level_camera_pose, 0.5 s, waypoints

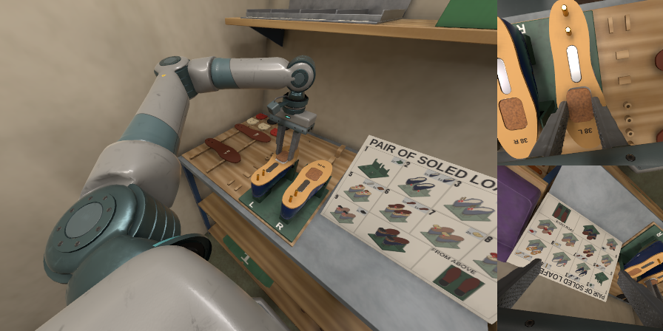R 405 153 31, 14 84 52, -97 0 26, 128. L 128 380 457, 0 100 0, -73 0 69, 39. Base. Camera 540, 0 69 72, 100 0 0
R601538258514584552403500526128 L532595364500600500427500569039 B500500500

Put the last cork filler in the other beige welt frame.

L532595364500600500427500568035
